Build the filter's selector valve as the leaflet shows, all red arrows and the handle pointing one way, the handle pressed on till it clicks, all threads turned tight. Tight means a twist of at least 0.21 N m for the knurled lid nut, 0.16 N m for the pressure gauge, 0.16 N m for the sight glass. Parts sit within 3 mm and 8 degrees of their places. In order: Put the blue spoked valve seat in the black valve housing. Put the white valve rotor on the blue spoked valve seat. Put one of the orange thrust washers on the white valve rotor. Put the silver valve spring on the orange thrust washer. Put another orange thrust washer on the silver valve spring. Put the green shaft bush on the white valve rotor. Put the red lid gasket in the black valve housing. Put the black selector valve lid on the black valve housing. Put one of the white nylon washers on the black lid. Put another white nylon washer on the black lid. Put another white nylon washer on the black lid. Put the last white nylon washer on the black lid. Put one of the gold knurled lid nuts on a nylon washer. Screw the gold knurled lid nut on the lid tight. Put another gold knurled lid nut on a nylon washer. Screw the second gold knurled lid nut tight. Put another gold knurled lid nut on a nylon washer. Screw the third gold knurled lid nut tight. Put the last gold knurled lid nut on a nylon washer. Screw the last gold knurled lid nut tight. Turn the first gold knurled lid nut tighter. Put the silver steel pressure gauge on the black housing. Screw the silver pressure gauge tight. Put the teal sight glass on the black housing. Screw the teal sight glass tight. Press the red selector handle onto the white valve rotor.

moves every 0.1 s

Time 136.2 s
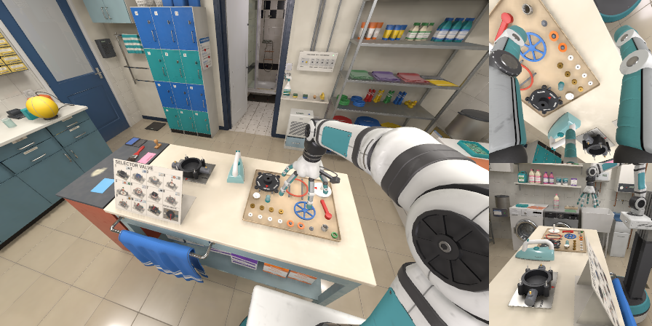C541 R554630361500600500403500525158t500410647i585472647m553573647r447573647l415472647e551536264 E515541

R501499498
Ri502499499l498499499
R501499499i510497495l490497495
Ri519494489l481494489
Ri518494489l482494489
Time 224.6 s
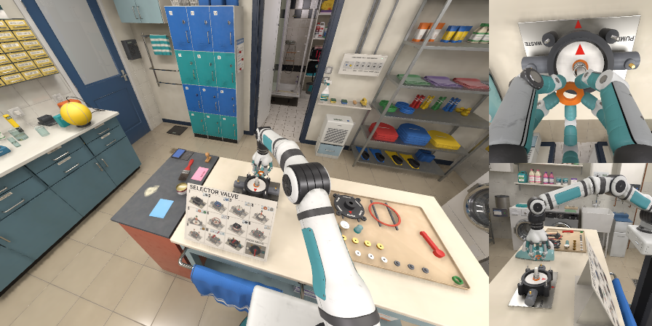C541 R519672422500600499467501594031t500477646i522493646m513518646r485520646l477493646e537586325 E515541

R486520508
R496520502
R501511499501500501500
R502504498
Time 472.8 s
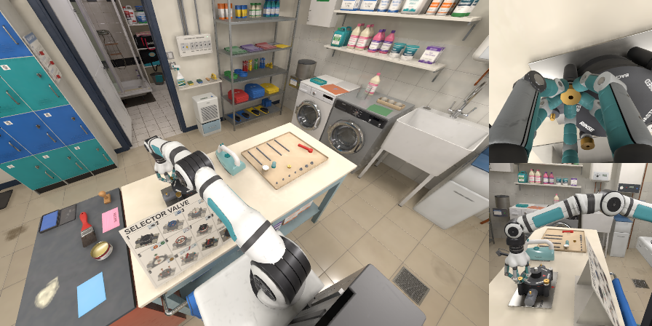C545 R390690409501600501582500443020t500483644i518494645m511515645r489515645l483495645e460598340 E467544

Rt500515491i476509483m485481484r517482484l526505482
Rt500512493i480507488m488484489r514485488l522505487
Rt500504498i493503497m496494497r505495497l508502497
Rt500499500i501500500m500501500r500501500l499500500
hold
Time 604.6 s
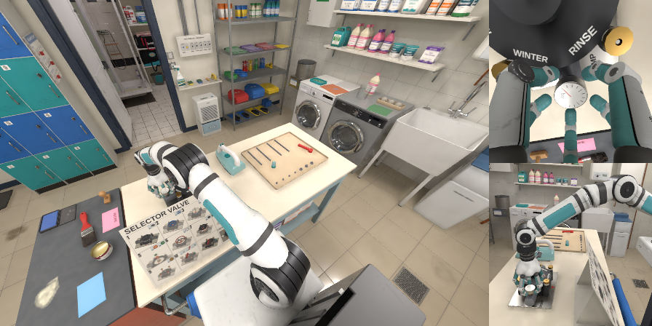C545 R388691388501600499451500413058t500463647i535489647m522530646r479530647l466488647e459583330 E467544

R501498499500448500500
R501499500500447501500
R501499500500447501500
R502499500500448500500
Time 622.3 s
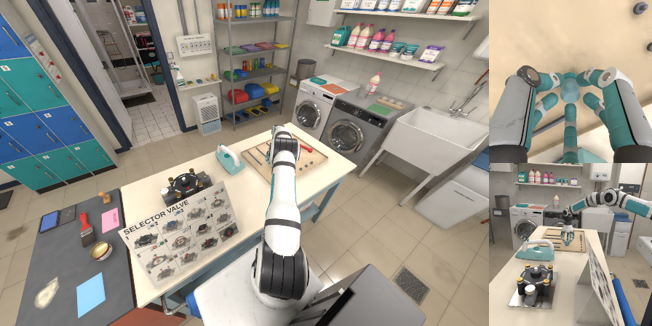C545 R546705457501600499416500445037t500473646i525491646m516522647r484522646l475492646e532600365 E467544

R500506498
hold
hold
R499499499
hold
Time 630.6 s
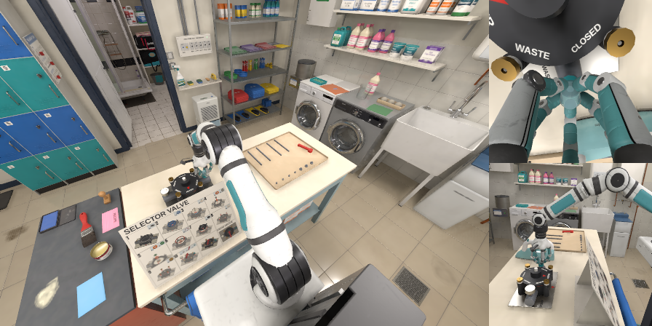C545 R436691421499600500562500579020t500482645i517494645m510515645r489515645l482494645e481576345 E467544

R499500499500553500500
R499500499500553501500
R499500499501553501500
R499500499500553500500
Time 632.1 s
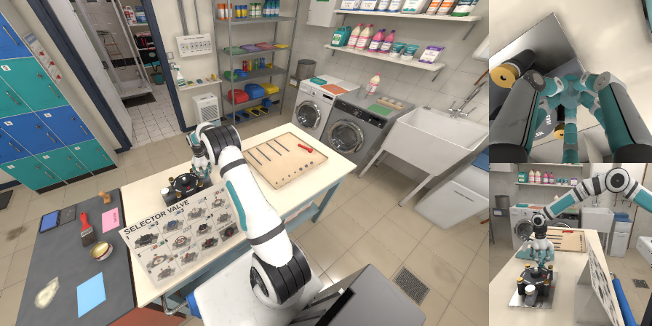C545 R436691421501600501566500425022t500481645i518494646m512515646r489515646l482494646e481577345 E467544

Ri501500500m500501500
R500501500500498500500t500499499r499500499
R500501500500496500500i500500499m500500499r499500500l499500500
R501500499500495501500t500497500i502499499m501502499r498502500l497499500
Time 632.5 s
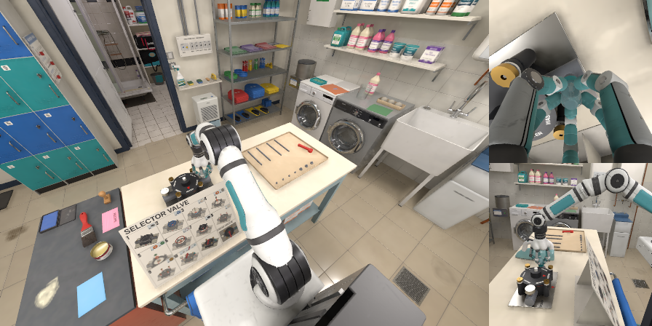C545 R436691421501600501567500426025t500480645i520494646m512517646r488517645l481494646e481577345 E467544

R501499499500490501500t500496500i504498499m502503499r497503500l495498500
R501499499500474500500m502503499l497499499
R500498499500457500500t500499500i503499500m502502500l497499500
R501498499500449500500t500498501i502499501m502502501r498502501l498499501
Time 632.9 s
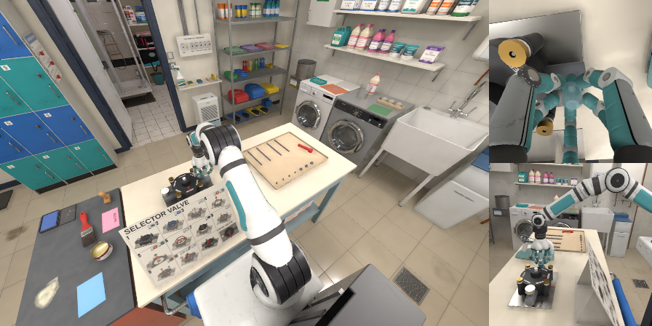C545 R436691421500600501593500464032t500476645i524492645m514520645r486520645l477493645e481576345 E467544

R501498500500447500500i502499501m502502501r499502501l497499501
R501498500500447500500t500497501r499502501
R501498499500448501500t500498501i502500501
R502498499500448501500i501500501l499500501
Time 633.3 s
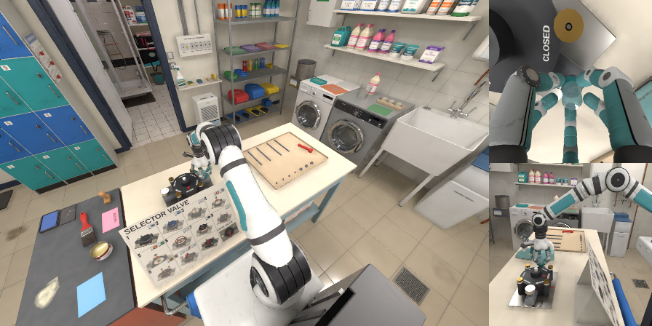C545 R436691421500600501595500531037t500473646i525492646m516521646r485521646l475492646e482576345 E467544

R502498500500447500500
R501498500500447500500r499501500
R501499499500448500500
R501499499500448500500
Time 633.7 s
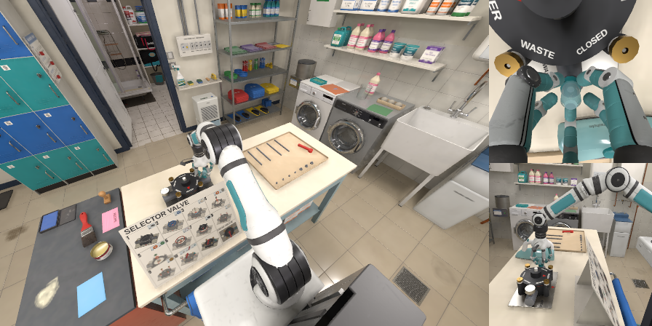C545 R436690421499600500545500589038t500473646i526492647m516522646r484522646l474492647e482576345 E467544

R501499499500447500500
R501499500500447500500
R502499500500448500500
R502499500500448500500
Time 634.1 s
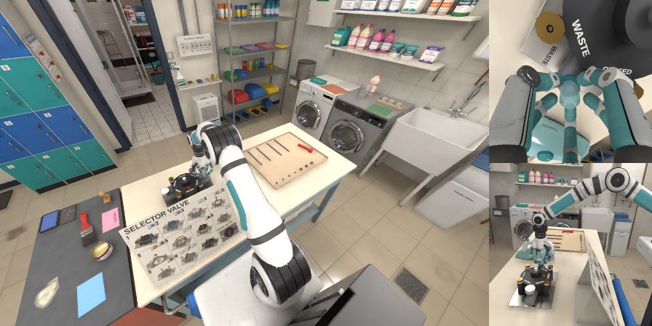C545 R436690421499600500460500592038t500473646i526492647m516522646r484522646l474492647e482576345 E467544

R502499499500447500500
R501499499500447500500
R501499500500447500500
R501499500500448500500
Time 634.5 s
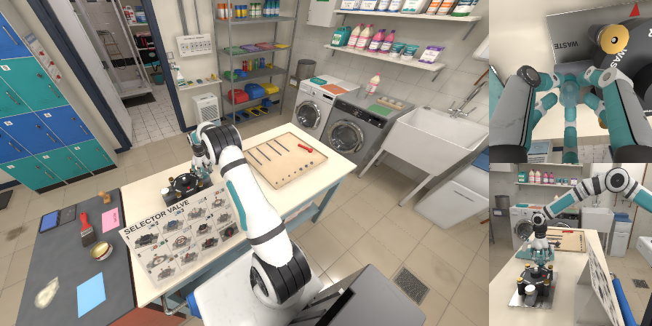C545 R436690421500600499407500536038t500473646i526492647m516522646r484522646l474492647e482576345 E467544

R501499500500448500500
R501499500500447500500
R501499499500447500500
R501499499500448500500
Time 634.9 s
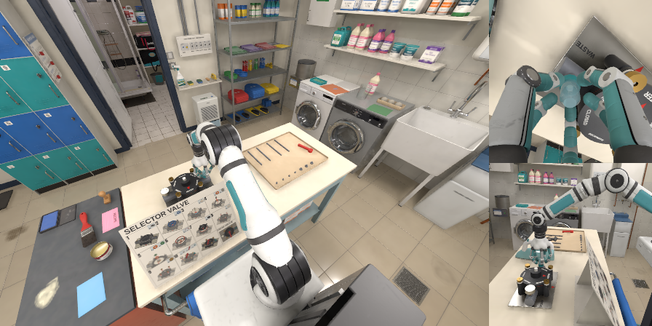C545 R436690421501600499408500460038t500473646i526492647m516522646r484522646l474492647e482577345 E467544

R501499500500448500500
R501499500500447500500
R501499500500447500500
R501499499500448500500
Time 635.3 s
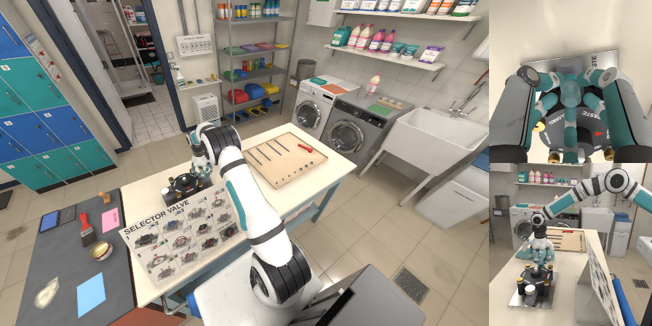C545 R436690421501600499463500407038t500473646i526492647m516522646r484522646l474492647e481577345 E467544

R501499499500448500500
R501499500500447500500
R501499500500451501500
R501499499500469501500
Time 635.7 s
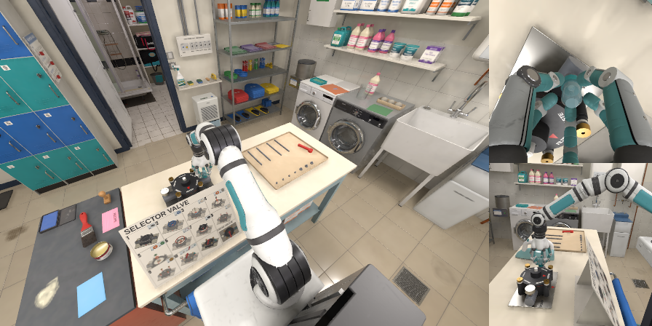C545 R436690421501600500534500406038t500473646i526492647m516522646r484522646l474492647e481577345 E467544

hold
hold
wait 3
R502500500
hold
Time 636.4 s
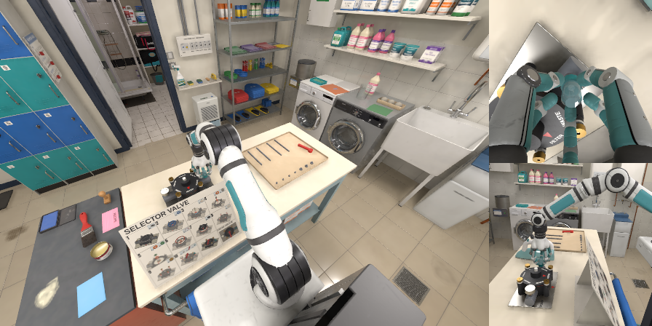C545 R436690421501600500537500407038t500473646i526492647m516522646r484522646l474492647e481577345 E467544

R502499500
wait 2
Rt500501500i498501500m499499500r501499500l502501500
Rt500505500i495502500m497497500r503496500l506502500
hold
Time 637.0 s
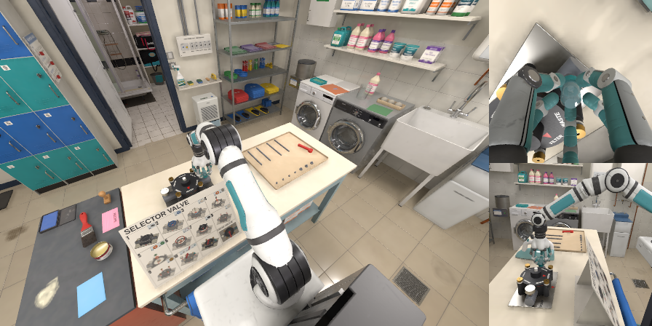C545 R436690421501600500537500407034t500475646i524493647m515520646r485521647l477493647e481577345 E467544

R501499500500501500500t500505500i495502500m497497500r503496500l506502499
Rt500505500i495501500m498496500r503496500l504501499
R501499499501502500500m498496500r503496500
R501499499501505500500t500505498i492502496m496493497r505493496l509503496
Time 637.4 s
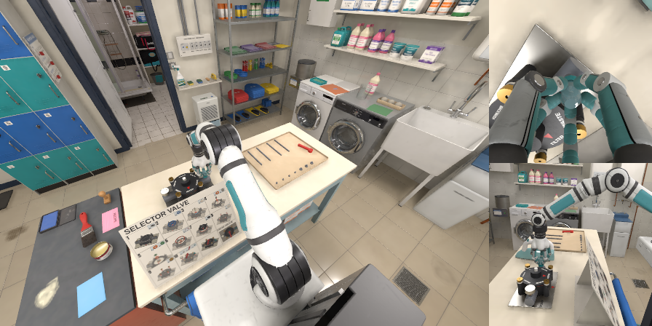C545 R436690421501600501535501406025t500480647i519493647m513517647r488517647l481494646e481576345 E467544

R501499500500510500500t500510494i484505490m491488491r509487491l516505491
R502499500500526500500i485506491m491489492
R502499500500542500500t500508495i487505492m492491493r507490493l514504493
R502498500500550500500t500510494i484506490m490488491r509487491l517504490
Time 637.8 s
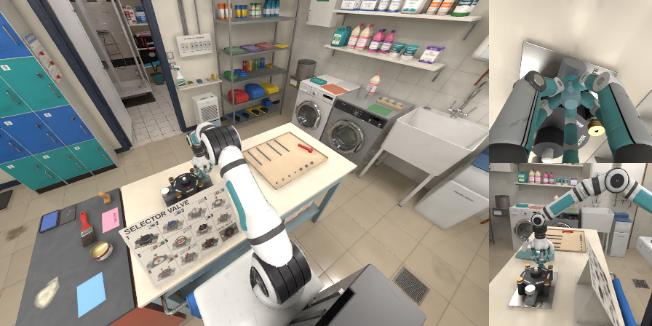C545 R436691421501600500490500400022t500482645i518494646m512515645r489516646l482495646e481577345 E467544

R502498500500553500500t500512494i482507489m488486490r510485490l519505489
R502499499500553500500t500513493i480508487m487484488r511483488l521505487
R502499499500553500500l522505487
R502499499500553500500
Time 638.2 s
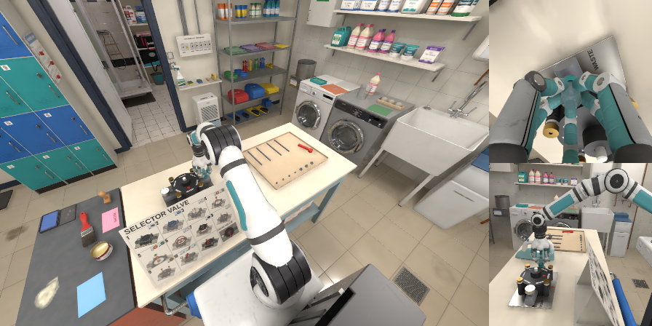C545 R436691421501600499422500437021t500482645i517494646m512515645r489516645l483495645e482577346 E467544

R502499499500553500500l521505487
R501499499500552500500
R501499499500552500500
R501499499500553500500t500512493i481507488m488485489r511484489l520505488
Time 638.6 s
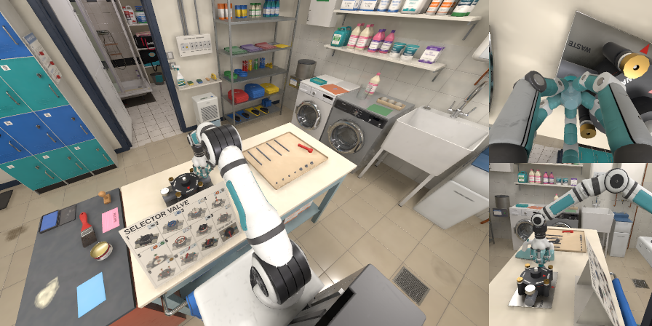C545 R436691421500600499400501510021t500482645i517494646m512515645r489515645l483495645e482577346 E467544

R501499499500553500500
R501499499500553500500
R501499499500553501500
R501499499500552501500
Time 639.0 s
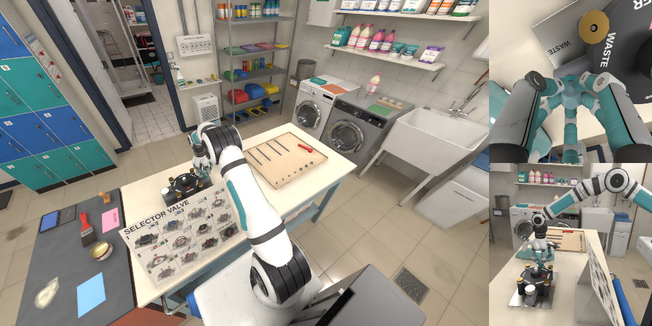C545 R436691421499600499437500577021t500482645i517494646m512515645r489516645l483495645e482577346 E467544

R501499499500552500500
R501498499500553500500
R501498499500553500500
R501498499500553500500
